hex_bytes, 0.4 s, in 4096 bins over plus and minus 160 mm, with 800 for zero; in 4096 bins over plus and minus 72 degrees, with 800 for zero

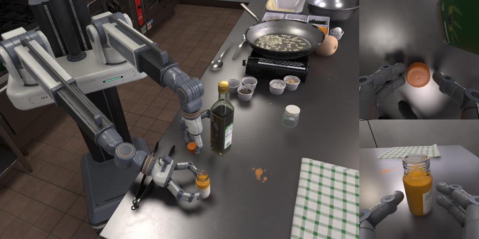R 4 721 479, 91 30 -28, -29 1 -96, 50, tips 0 -33 145, 12 34 146, -12 34 146. L -6 743 664, 0 100 -1, 43 -1 -90, 43, tips 0 30 145, 12 -30 146, -12 -30 147. Camera 1664, -5 68 73, 100 7 0

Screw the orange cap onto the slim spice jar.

80A7FD85680080080093580079181480085180A80085180A8047FA811800800800AB8800800800800800800800800800
